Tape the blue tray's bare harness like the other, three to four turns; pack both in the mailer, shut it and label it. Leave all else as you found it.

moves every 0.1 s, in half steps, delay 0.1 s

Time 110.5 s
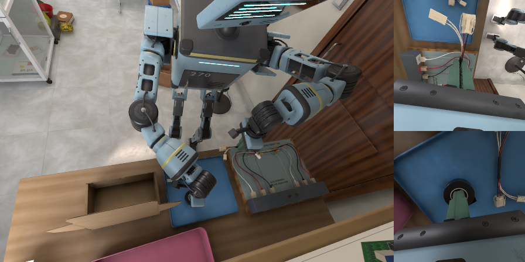C558 R535712290499600501492499600000e480643343 L573660329500600501492499600003e639592365

hold
hold
R500496498
R500480500e496482496
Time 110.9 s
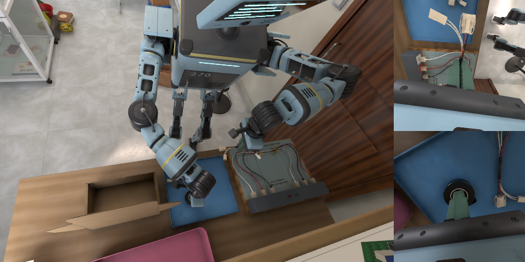C558 R534712291499600500492500600000e480643343 L573660329500600501492499600003e639592365

R498460504
R493450526
R489452552
R482458570
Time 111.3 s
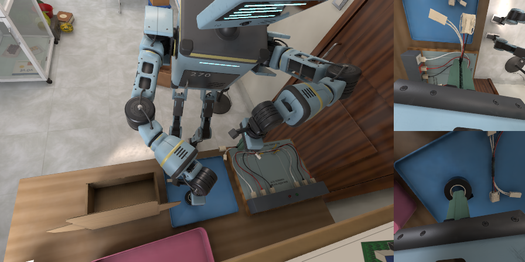C558 R534704294499600500492500600000e472638342 L573660329499600501492499600003e639592365

R482466580500500500522 L500500500
R484474568e448484509
R489480548502500500500
R495490526
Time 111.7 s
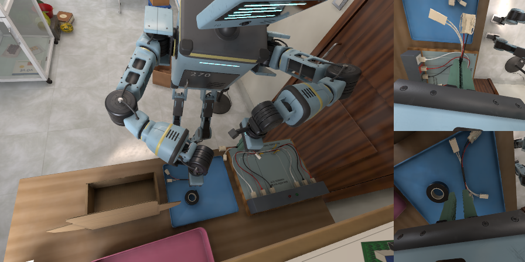C558 R530697309499600499492501600022e461634344 L573660329500600501492499600003e639592365

hold
hold
hold
R494518498 L498516486498506498500
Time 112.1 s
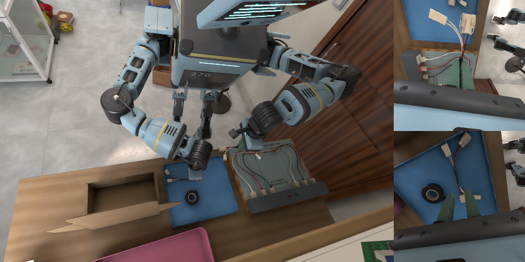C558 R529696311499600500492500600022e460634344 L573660329500600501492499600003e639592365

R486536496500502500500 L493534470496510498500
R480552494 L489552454496506500500e474526479
R480554494500502500500 L487558444
R484552496 L491554452500494502500
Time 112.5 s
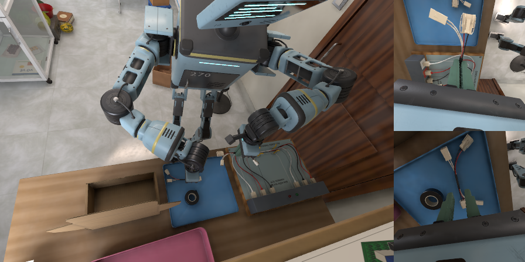C558 R526704310499600500493500600022e459639346 L572668322500600499496501600003e634598361

R492542498 L493538468502490502500
R498536500 L498518484502494500500
R500532500
R500520500 L500500500
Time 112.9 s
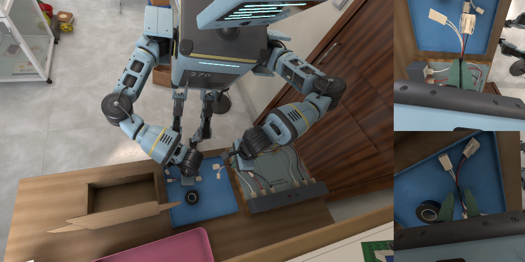C558 R525713310499600500493500600022e459644346 L571675316500600500492500600003e631602359

R500506500500500500478
hold
hold
R500500500
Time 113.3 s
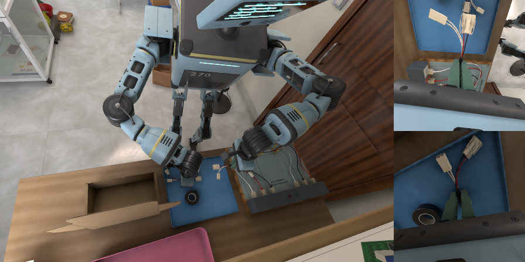C558 R525715310499600500493500600003e459644347 L571675316500600500492500600003e631602359

hold
hold
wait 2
R500496500
R500478500e496482496
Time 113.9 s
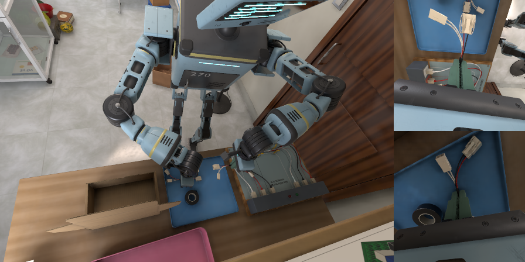C558 R525715310499600500493500600003e459644346 L571675316500600500492500600003e631602359

R500452500500502500500
R498424500500510500500
R494404500500522500500
R486412500500542502500
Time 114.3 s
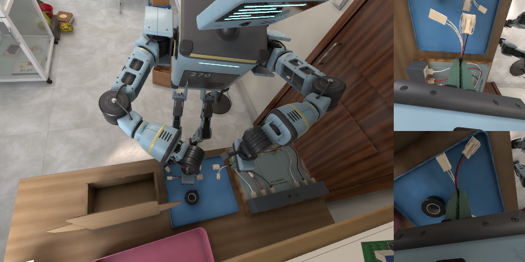C558 R524700310500600500502500600003e457636346 L571675316500600500492500600003e632602359

R480432500500558502500e482464502
R480444498500564502500e482470504
R480448498498564502500e484474504
R480454498498566502500e484478504
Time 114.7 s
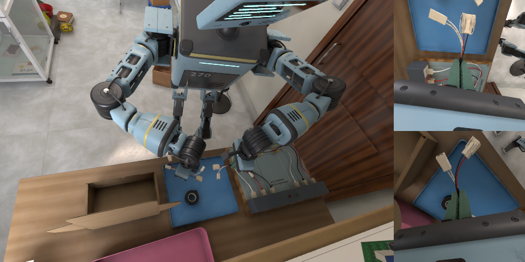C558 R520686309498600499546502589003e453630346 L571675316500600500492500600003e631602359

R480458500500566500500e486480504
R480462500500566500500
R480464498498566502500
R480470500498566502500
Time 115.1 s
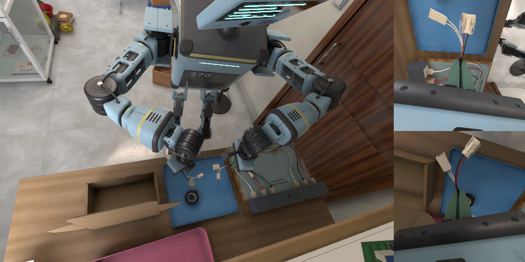C558 R516678309497600499583503556003e450626347 L571675316500600500492500600003e631602359

R480472500498564500500
R480476500498566500500e486486506
R480480500500566500500e486486506
R480484498500566500500e484490508
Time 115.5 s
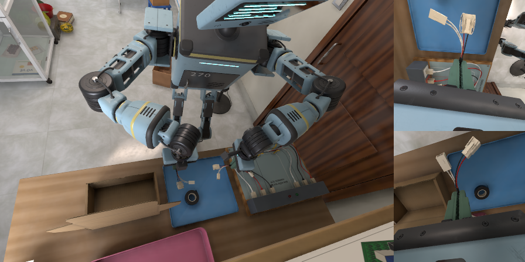C558 R511672309496600500599504511003e447623349 L571675316500600500492500600003e631602359

R480488498498566500500e484494508
R482490500498566500500e488496506
R482496500498566500500e484498508
R482498500498566498500
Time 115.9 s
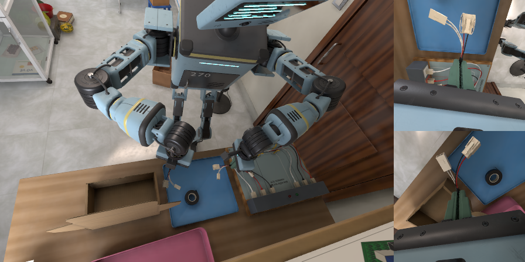C558 R507670309497600500592503462003e444622350 L571675316500600500492500600003e631602359

R482502500498564498500
R482504500498564500500
R482506500500566500500
R482510500500566498500
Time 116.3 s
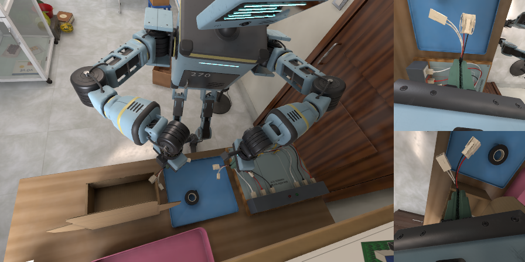C558 R503671309497600500564502423003e441623352 L571675316500600500492500600003e631602359

R482514498498564498500e482502510
R482516500498562498500e486500508
R486514500500558498500
R488510500500544498500
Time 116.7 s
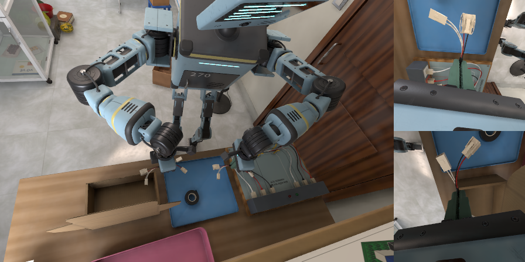C558 R500674309499600500522501403003e437624354 L570675316500600500492500600003e631602359

R492508500500528498500
R496504500500514500500
hold
hold
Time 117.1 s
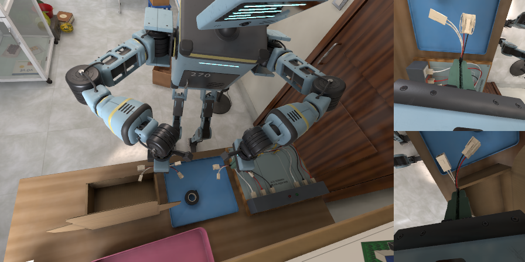C558 R498675309499600500509501400003e436625355 L571675316500600500492500600003e631602359

hold
B500499500
B500496501
B500492502
B500489502
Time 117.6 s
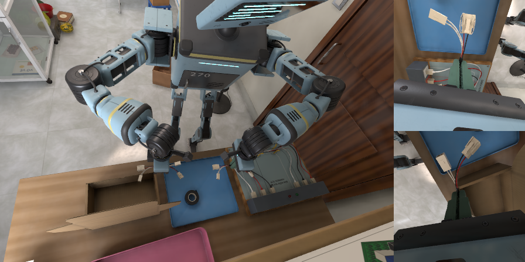C558 R497675309499600500509501400003e435625354 L570675316500600500492500600003e630602359

B500487503
B501484503
L500500500 B501481504
B500479504
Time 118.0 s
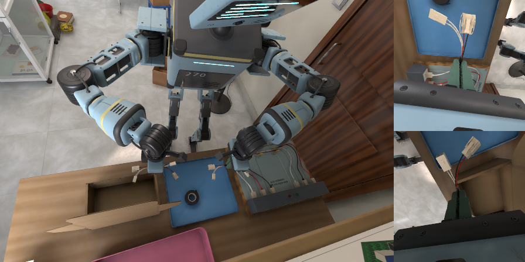C558 R492675308499600500510501401003e429625352 L564675315500600500491500600003e624602359

B500477505
B501474506
B501472506
B501469506
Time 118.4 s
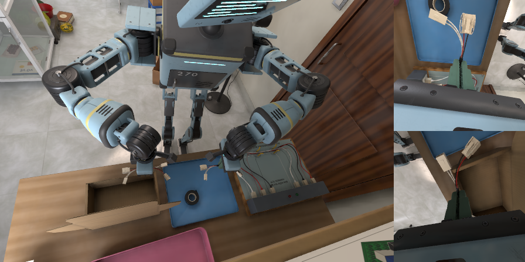C558 R483675306499600500512501401003e420625349 L555675314500600500489500599003e615602359

B500467507
B500466508
R500500500 B501465508
B501464507
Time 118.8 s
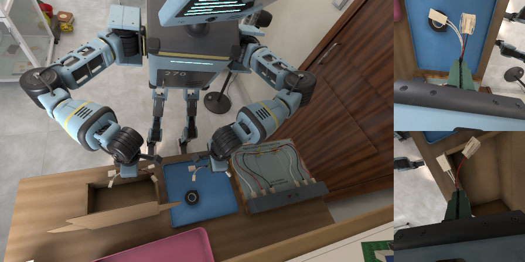C558 R472675303499600500514500401003e407625345 L543675313500600500487500599003e602602359

B501462508
B501461508
B501461508
B501461508
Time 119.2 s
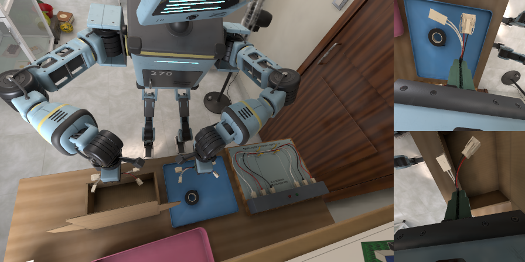C558 R458675299499600500516501401003e393625340 L530675311500600500484500599003e587602358

B501460509
B501461509
B501461508
B501461508
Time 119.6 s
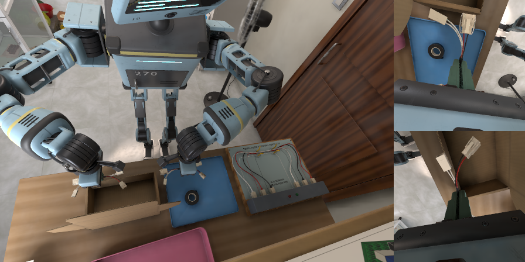C558 R445675295499600500519501402003e379625334 L516675309500600500482500598003e572602358

B501462508
B501463508
B501464508
B501465508
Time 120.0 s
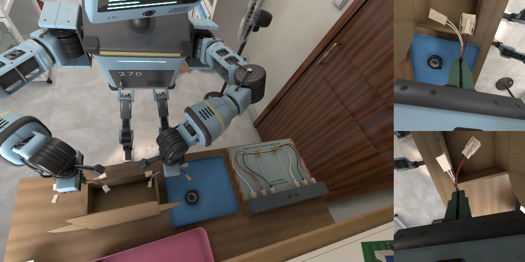C558 R433675291499600500521501402003e366625328 L503675306500600500479500598003e558602356

B501467507
B500468506
B500471506
B501473506
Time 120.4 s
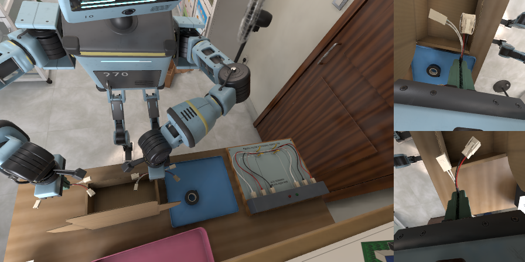C558 R422675287499600500523501403003e354625323 L492675304500600500477500597003e547602355

B501475505
B500477505
B500480504
B500483504
